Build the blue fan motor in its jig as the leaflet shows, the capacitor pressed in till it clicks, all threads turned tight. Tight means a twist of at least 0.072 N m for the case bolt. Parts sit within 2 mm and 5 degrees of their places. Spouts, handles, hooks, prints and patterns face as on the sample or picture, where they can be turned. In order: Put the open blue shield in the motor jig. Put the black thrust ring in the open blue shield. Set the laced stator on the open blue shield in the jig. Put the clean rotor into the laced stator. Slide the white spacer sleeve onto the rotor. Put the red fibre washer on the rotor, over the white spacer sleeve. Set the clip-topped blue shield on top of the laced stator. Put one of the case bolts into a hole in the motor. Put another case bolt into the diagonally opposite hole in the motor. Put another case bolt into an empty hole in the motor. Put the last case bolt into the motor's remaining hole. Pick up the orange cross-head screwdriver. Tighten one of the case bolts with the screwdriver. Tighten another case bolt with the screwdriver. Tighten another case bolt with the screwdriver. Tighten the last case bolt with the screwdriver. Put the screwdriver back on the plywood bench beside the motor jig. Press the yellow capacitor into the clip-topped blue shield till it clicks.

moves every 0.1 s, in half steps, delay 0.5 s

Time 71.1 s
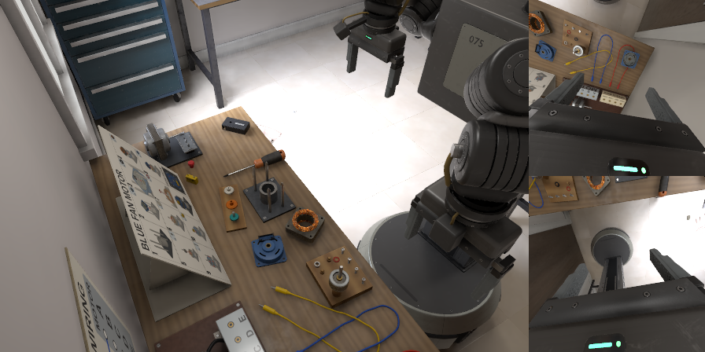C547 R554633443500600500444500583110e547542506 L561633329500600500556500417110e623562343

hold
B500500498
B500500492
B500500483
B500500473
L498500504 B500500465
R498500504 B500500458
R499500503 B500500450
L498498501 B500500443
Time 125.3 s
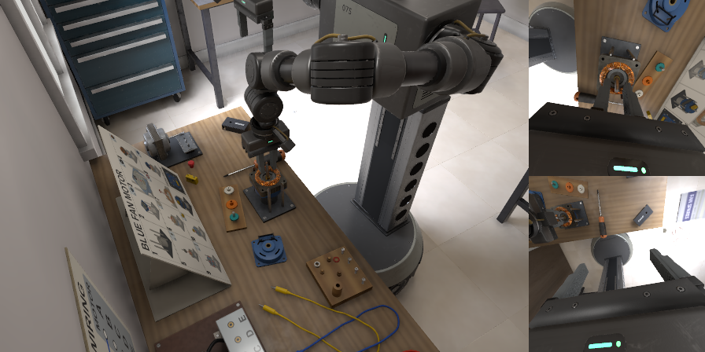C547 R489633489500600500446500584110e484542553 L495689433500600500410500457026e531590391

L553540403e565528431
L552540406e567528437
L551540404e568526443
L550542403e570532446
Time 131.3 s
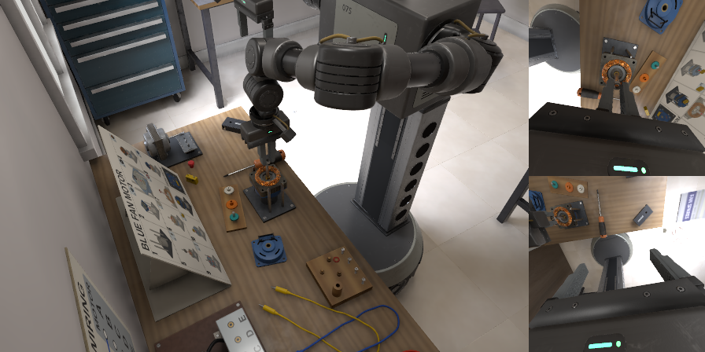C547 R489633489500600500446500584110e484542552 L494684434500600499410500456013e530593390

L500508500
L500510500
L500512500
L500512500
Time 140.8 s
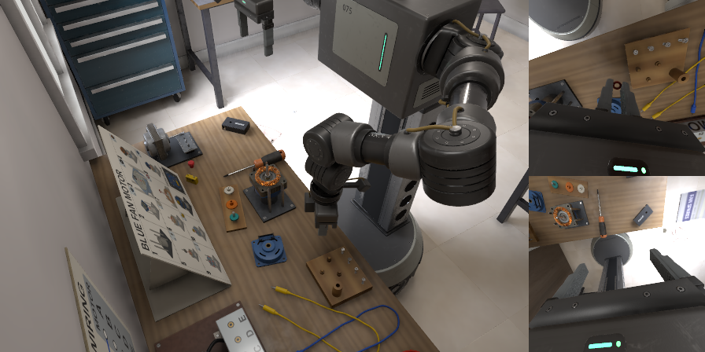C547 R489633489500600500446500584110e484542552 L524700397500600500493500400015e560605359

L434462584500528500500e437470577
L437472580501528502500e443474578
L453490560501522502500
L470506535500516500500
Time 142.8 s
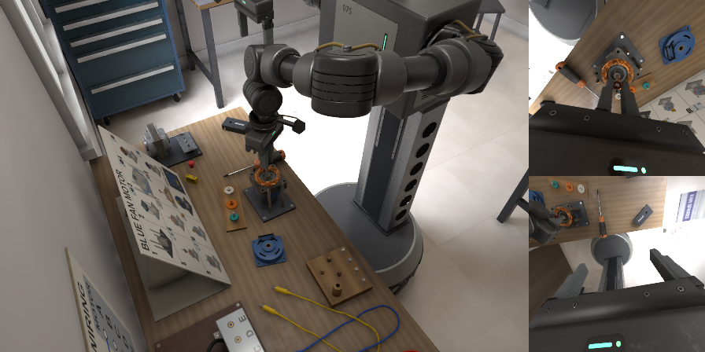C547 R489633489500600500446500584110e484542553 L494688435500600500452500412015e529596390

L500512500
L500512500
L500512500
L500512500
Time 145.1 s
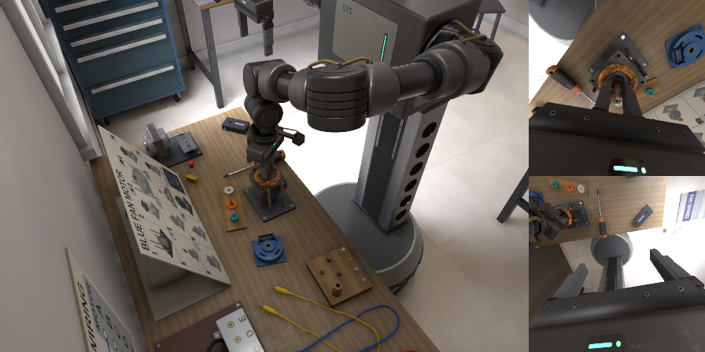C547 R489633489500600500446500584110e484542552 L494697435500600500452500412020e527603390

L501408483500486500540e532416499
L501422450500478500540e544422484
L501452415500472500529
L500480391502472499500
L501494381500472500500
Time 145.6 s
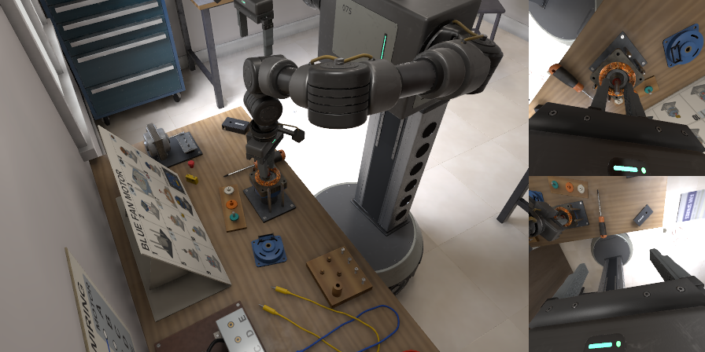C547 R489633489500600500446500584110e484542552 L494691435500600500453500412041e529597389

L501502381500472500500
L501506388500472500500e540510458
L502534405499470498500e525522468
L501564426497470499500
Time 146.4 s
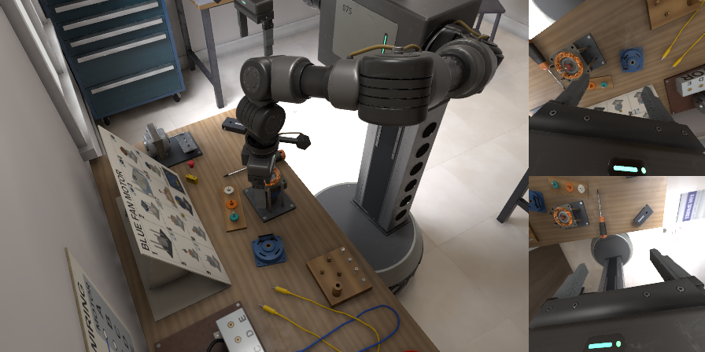C547 R489633489500600500446500584110e484542553 L494677399500600501487501401092e547589373

L501580502498482501500
L500552500499488503500
L500524500
L500508500500498500500
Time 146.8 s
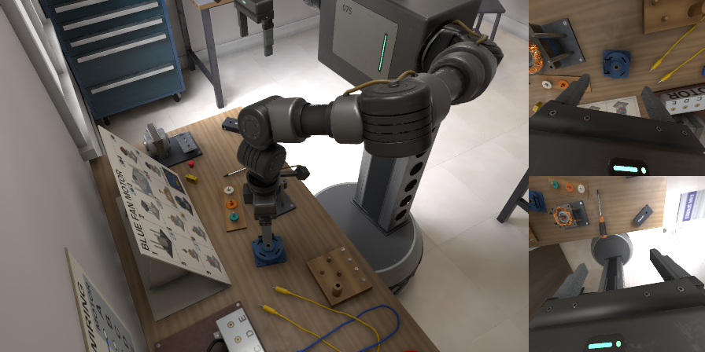C547 R489633489500600500446500584110e484542553 L494697391500600500508500400092e545605370

hold
hold
hold
L501512502
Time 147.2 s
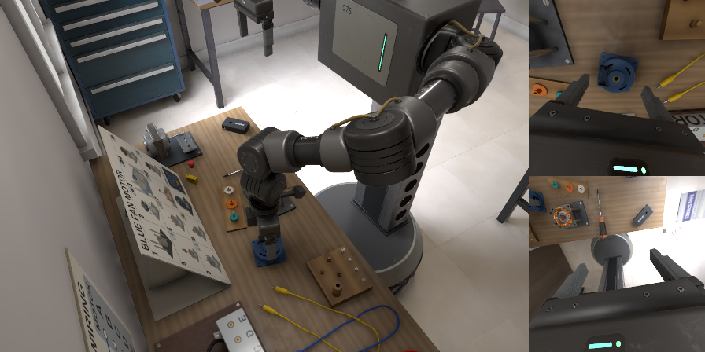C547 R489633489500600500446500584110e484542553 L494712391500600500520500402092e544614369

L499526503
L499536503
L501536502
L501530502
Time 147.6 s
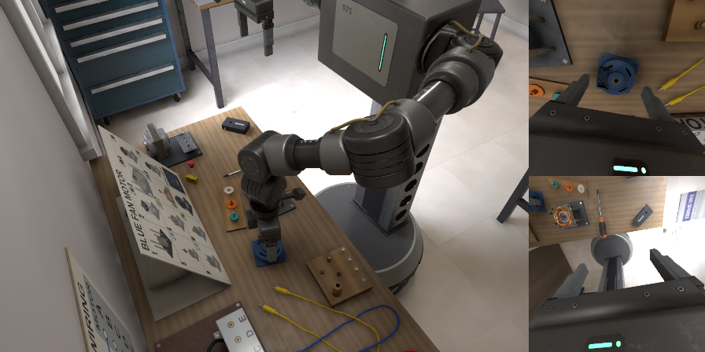C547 R489633489500600500446500584110e484542552 L494712391500600500520500402092e543614370

L500520500
L500510500
L500504500
hold
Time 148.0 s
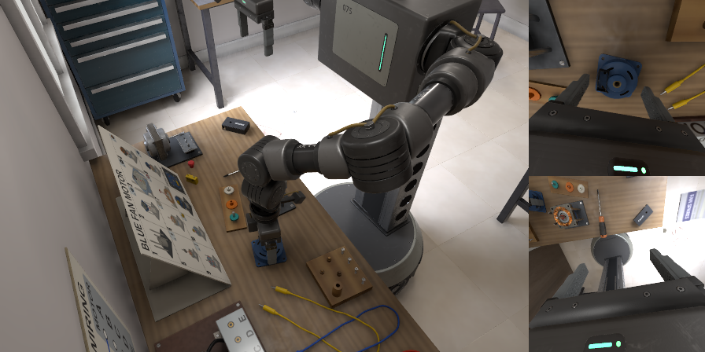C547 R489633489500600500446500584110e484542552 L494718392500600500520500402092e542619370

L500500500501500502481
hold
hold
hold
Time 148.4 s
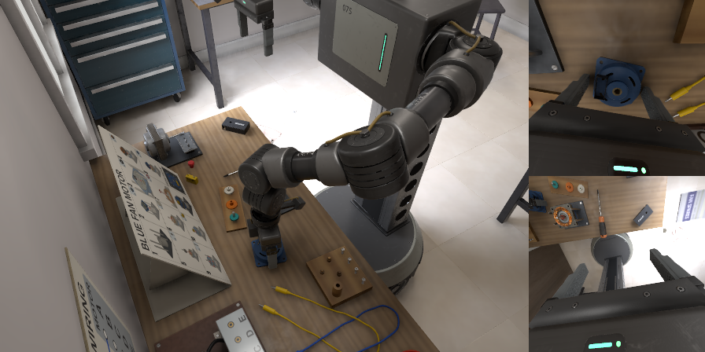C547 R489633489500600500446500584110e484542552 L494722392500600500520500402092e542621370

hold
hold
L500482500500504500496
L500462500500512500500
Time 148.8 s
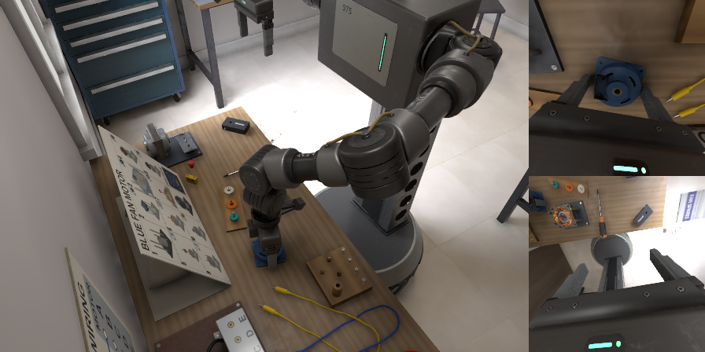C547 R489633489500600500446500584110e484542553 L494722392499600500520500402077e542621370

L500440500500524500500
L501428502499532498500
L500422504499536498500e507436503
L500422507500538500500e508436505
L502430515500540500500e505442508
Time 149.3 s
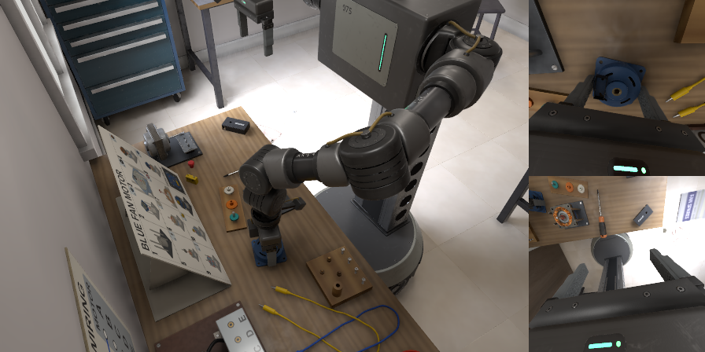C547 R489633489500600500446500584110e484542552 L494720391499600500518500402076e543619369

L502436525500540500500
L500444538500538500500
L499452548500538500500
L499462559499538498500
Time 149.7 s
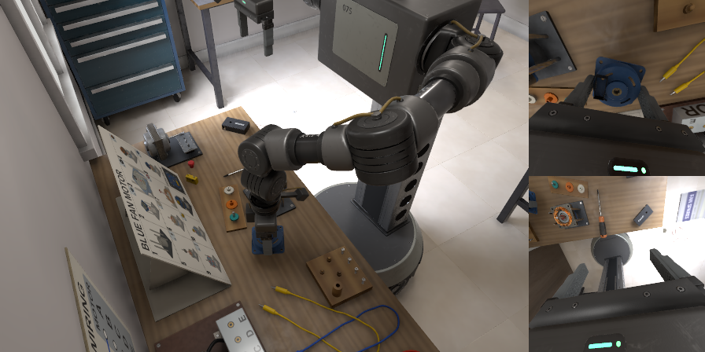C547 R489633489500600500446500584110e484542552 L494705392500600500495500400076e544607370

L499466569499540498500
L500470575502540499500
L501474577502538499500e477472535
L502476579500538500500e473472543
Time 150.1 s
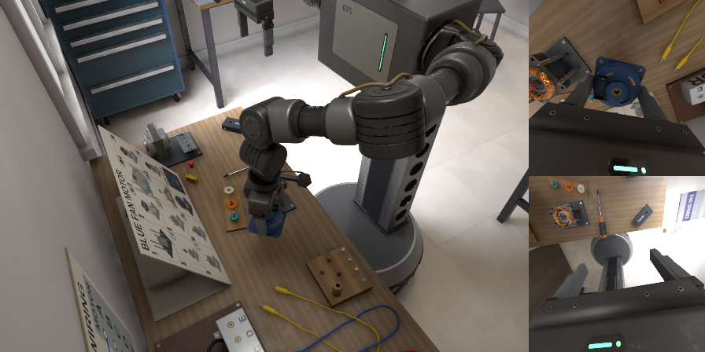C547 R489633489500600500446500584110e484542552 L494692398499600500467500405076e544597373

L500476575500538500500e474474545
L499480574500538500500
L500488568500538500500
L501504554500536500500
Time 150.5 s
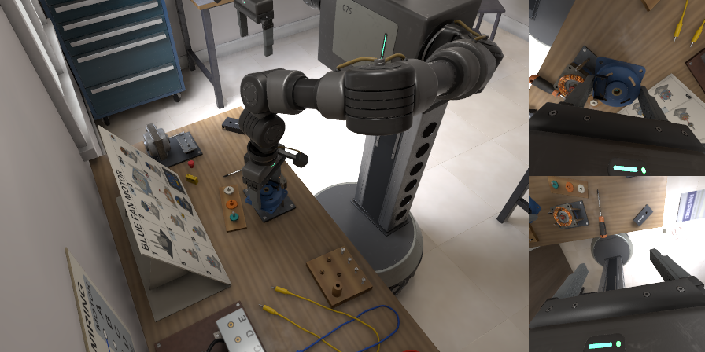C547 R489633489500600500446500584110e484542552 L494685412500600500442500418076e539592380

L500520538502532499500
L501532521502520499500
L500534507
L500524500501502502500
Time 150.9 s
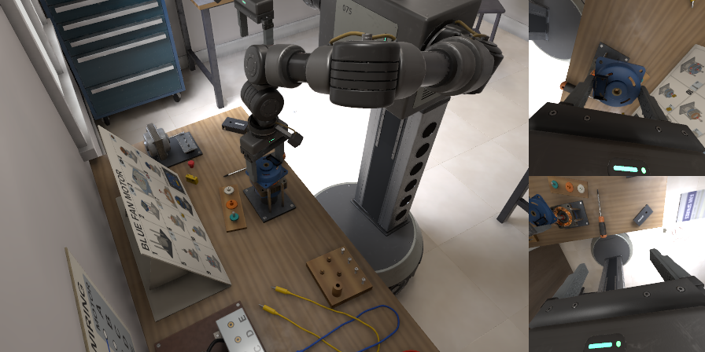C547 R489633489500600500446500584110e484542553 L494681428500600500422500437076e534587389

hold
hold
hold
L500500500
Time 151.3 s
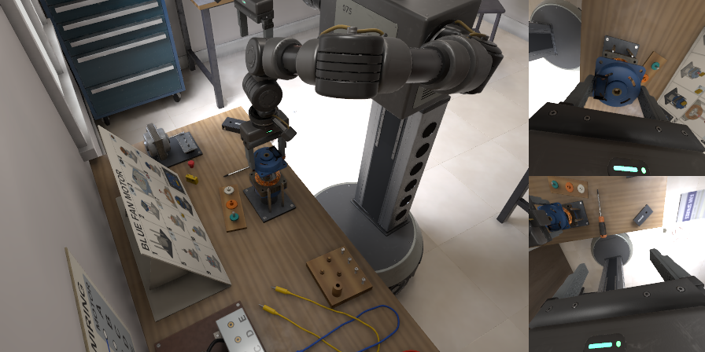C547 R489633489500600500446500584110e484542553 L494686435500600500412500453076e530591392

L500502500
L500508500499500498500
L500510500
L500512500
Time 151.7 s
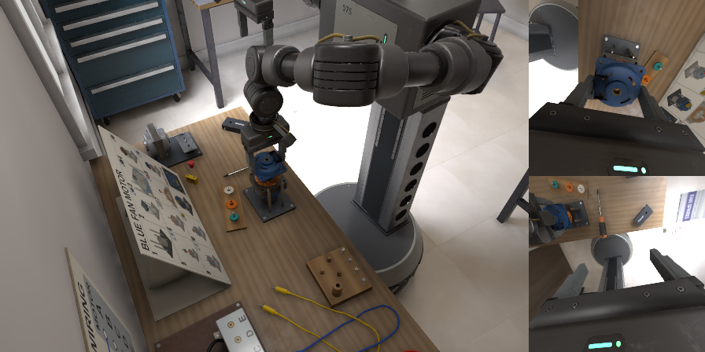C547 R489633489500600500446500584110e484542553 L494688435500600501412500453076e530592391

L500512500
L500512500
L500510500
L500510500
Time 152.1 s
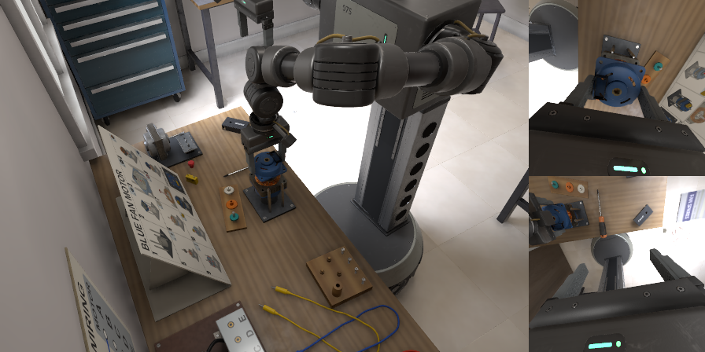C547 R489633489500600500446500584110e484542553 L494689435500600500411500453076e529593392

L500510500
L500512500
L500512500
L500512500
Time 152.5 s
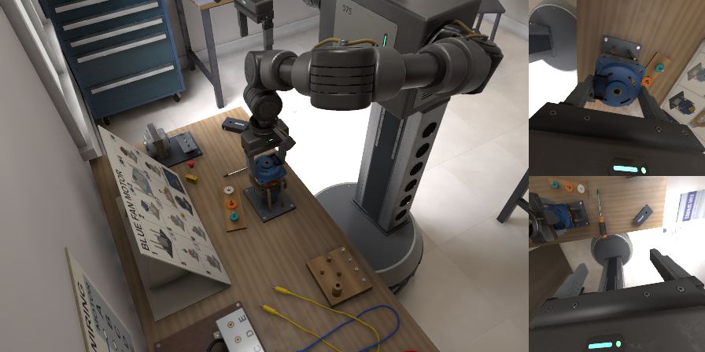C547 R489633489500600500446500584110e484542553 L494691435500600500412500453076e529595392

L500510500
L502512499e496502505
L502512499
L500508500
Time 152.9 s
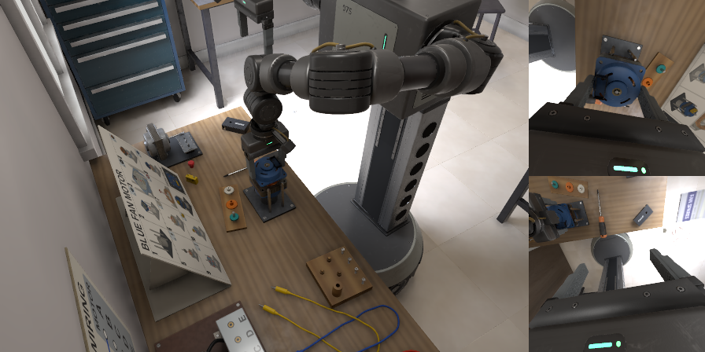C547 R489633489500600500446500584110e484542553 L494694435500600500412500453076e528597392

hold
hold
L501500502
L501504502
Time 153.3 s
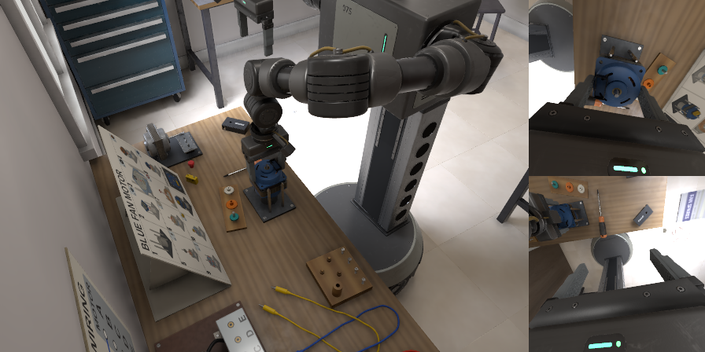C547 R489632489500600500446500584110e484542552 L494696434501600500412500453076e527597392

L501510502
L500508500
hold
hold
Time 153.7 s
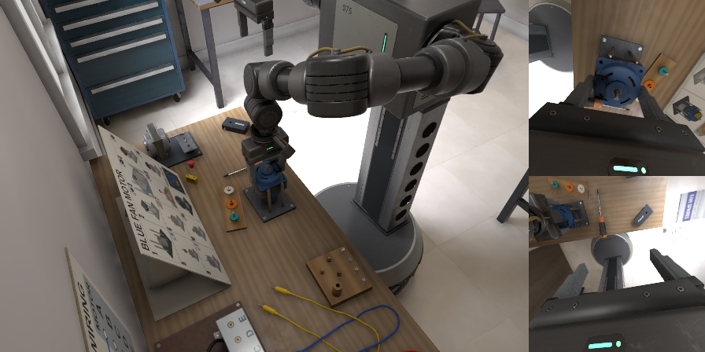C547 R489633489500600500446500584110e484542552 L494697435500600500412500453076e527598392

L500502500500500500511
hold
hold
hold
hold
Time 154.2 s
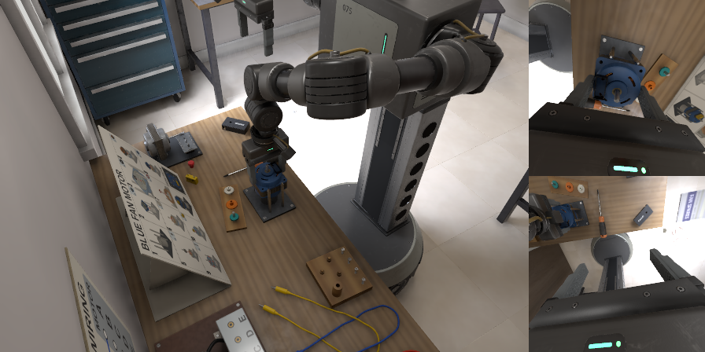C547 R489633489500600500446500584110e484542552 L494698435500600500412500453076e527599392

hold
L500476500
L502452499500500500460
L508424490500500500460
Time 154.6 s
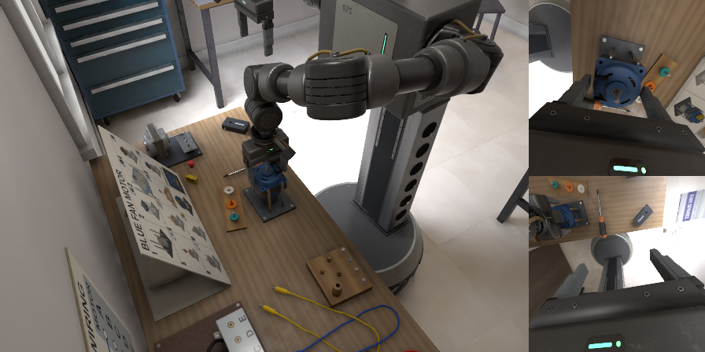C547 R489633489500600500446500584110e484542552 L494699435500600500412500453087e527599392

L519414478500500500460
L540432451
L560464427500498500460e569466438
L570488411500498500468
L573498409
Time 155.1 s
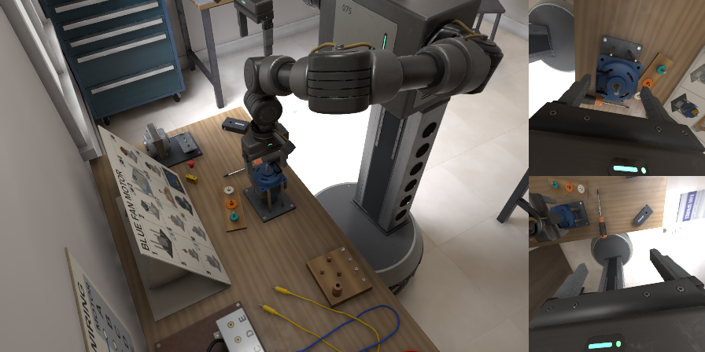C547 R489633489500600500446500584110e484542552 L495690434500600500411500454087e530593391

L574500411
L572500412501498497500
L572500412e595500441
L572500412500498500500
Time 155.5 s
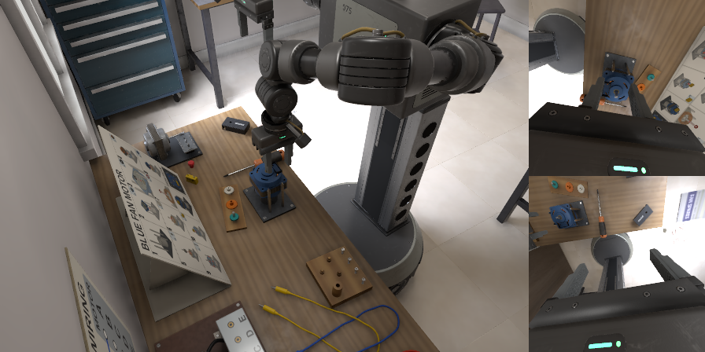C547 R489633489500600500446500584110e484542553 L505680421500600500412500453029e543585379

L574500411
L574500411
L574500411499498498500
L571502413e602518471
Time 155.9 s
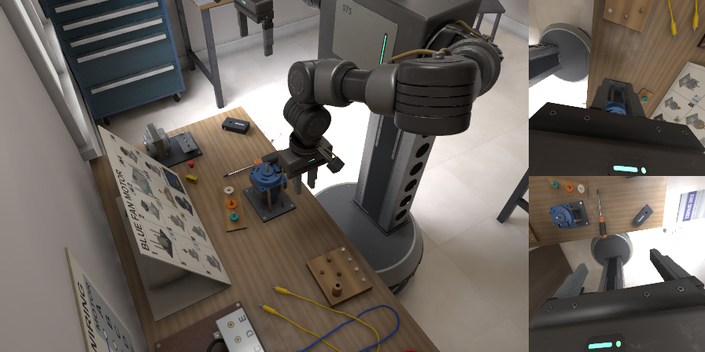C547 R489633489500600500446500584110e484542553 L520680402500600501412501452026e562586365

L567512415e597522477
L563528423e584534480
L546562445498498501500e549548484
L524594471e514556484
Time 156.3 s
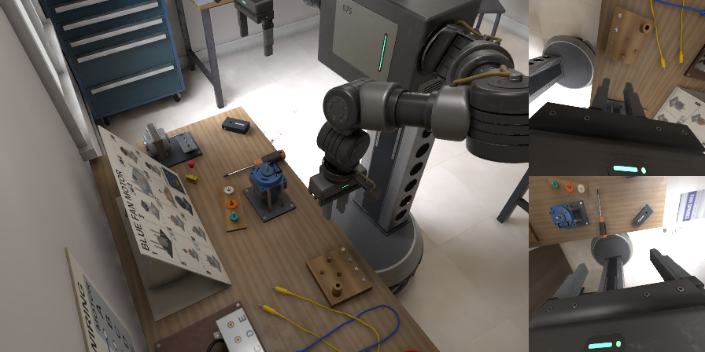C547 R489633489500600500446500584110e484542553 L536680384500600501413500451026e585589355

L507608489499498498500
L501602497e480570487
L498578501e486560490
L501552502
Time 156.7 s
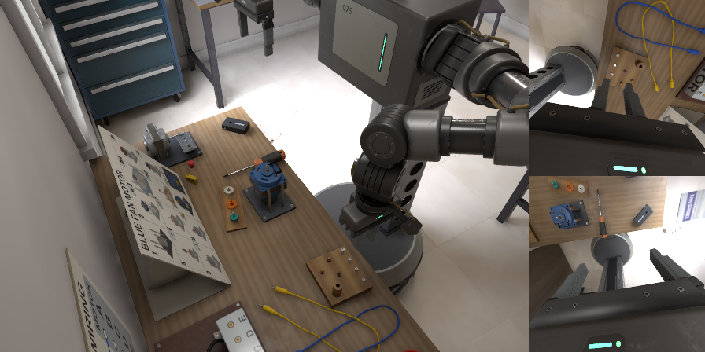C547 R489632489500600500446500584110e484542553 L548687368500600501413500450026e602596350

L501524502499498503500
hold
L498500501
hold
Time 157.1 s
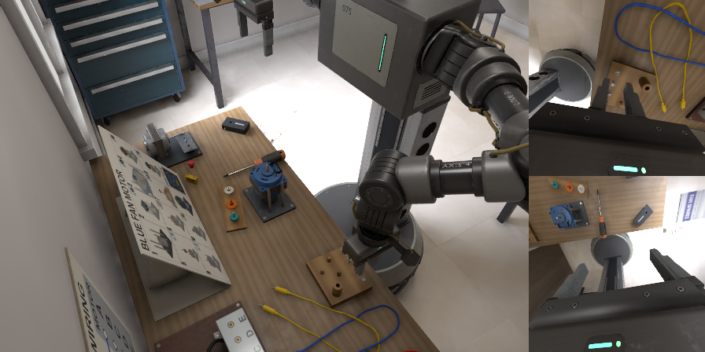C547 R489633489500600500446500584110e484542553 L549707367501600500414501450026e599609348

hold
hold
L502510499e502514499
L502522499e499526498
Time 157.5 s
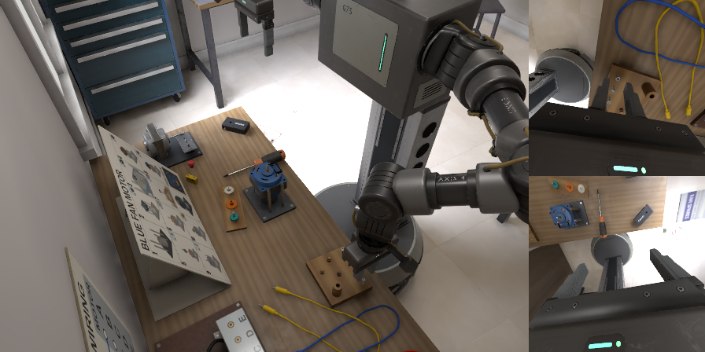C547 R489633489500600500446500584110e484542552 L549710367500600500414500449026e598612347

L500526500e501528497
L500522500500502500500
hold
hold
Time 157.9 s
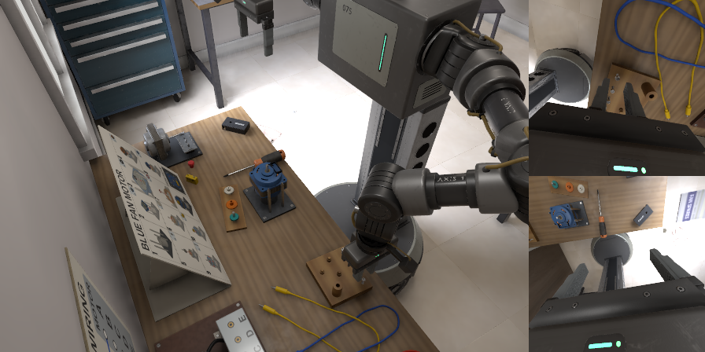C547 R489633489500600500446500584110e484542553 L549711367500600500414500449026e598613347

hold
L500500500500500500481
hold
hold
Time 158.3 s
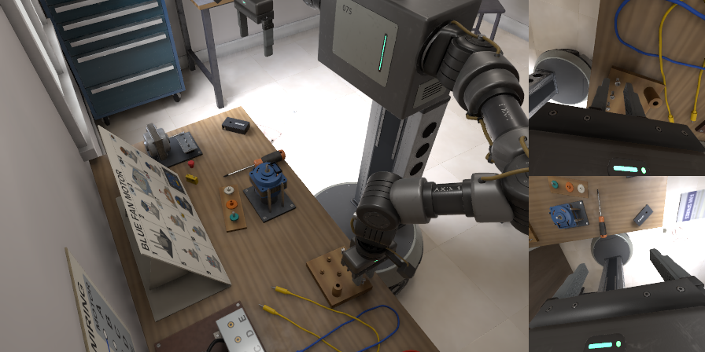C547 R489633489500600500446500584110e484542553 L549716367500600500414500450026e598617347

hold
hold
hold
hold
hold
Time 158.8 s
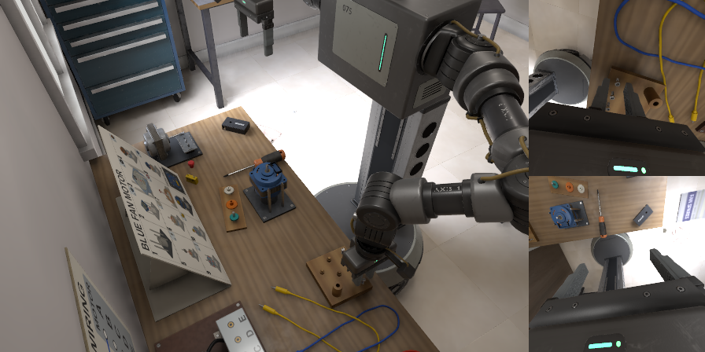C547 R489633489500600500446500584110e484542553 L549716367500600500414500450019e598617347

L500480500
L498456501500498500500
L498428501500494500500
L501410502500490500500
L501398502500486500500e517442508
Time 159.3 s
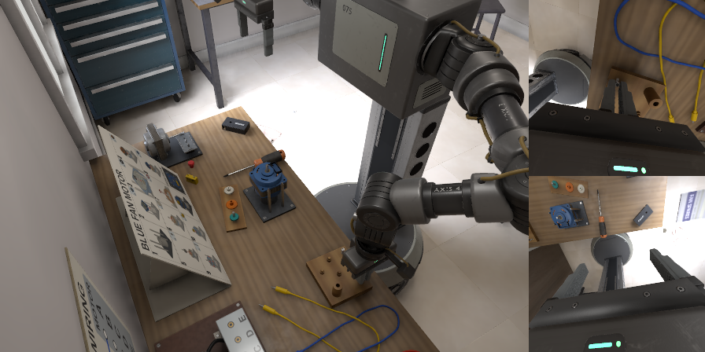C547 R489633489500600500446500584110e484542553 L549716367500600500414500450008e598617347

L499394503500484500500e511426514
L493392507499482498500e505422516
L485398517501480497500e490418522
L462426541502480499500e460430523
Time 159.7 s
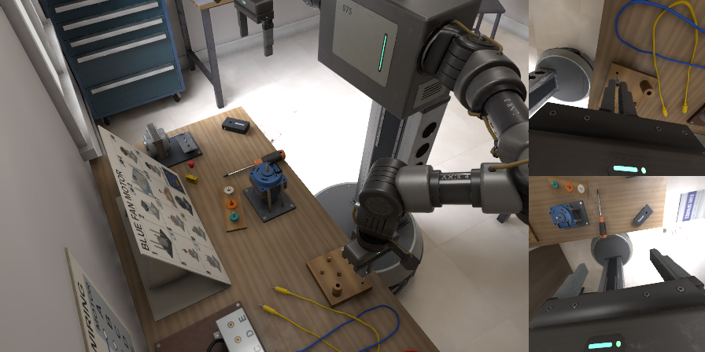C547 R489633489500600500446500584110e484542553 L549702367500600500416500446008e601610347

L441458563500482500500e428444524
L427484576500482500500
L423494581502482499500
L423500581502484499500
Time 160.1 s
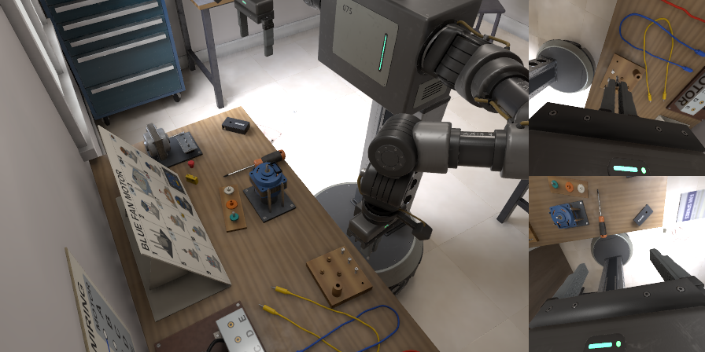C547 R489633489500600500446500584110e484542552 L548681368500600500423500436008e603595351

L423500581500484500500
L423500581501484502500e400488544
L426500582501484502500e404488551
L423500581500482500500e406492554
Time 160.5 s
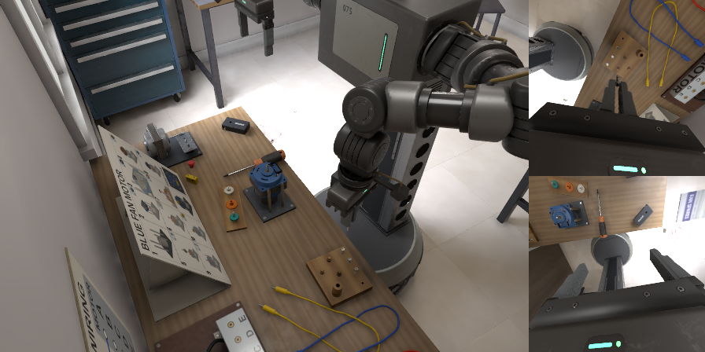C547 R489633489500600500446500584110e484542552 L534675383500600500433500426008e585586356

L425500580500482500500e410496559
L423500581501484502500e414500563
L423500581501484502500e419502567
L423500581500484500500
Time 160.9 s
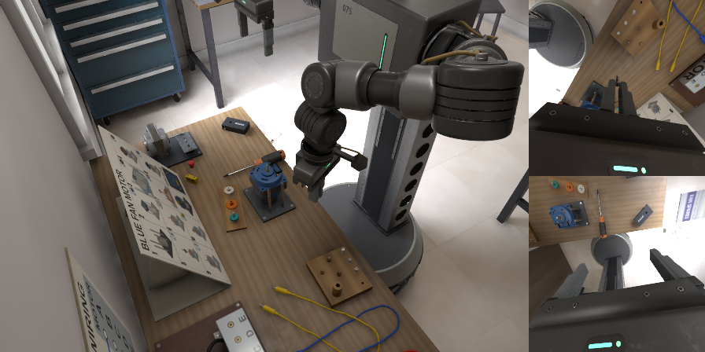C547 R489632489500600500446500584110e484542552 L518675400500600500442500419008e564583365

L425500580500484500500
L425504580501482502500
L428514578501482502500
L445542558501482502500e444536561
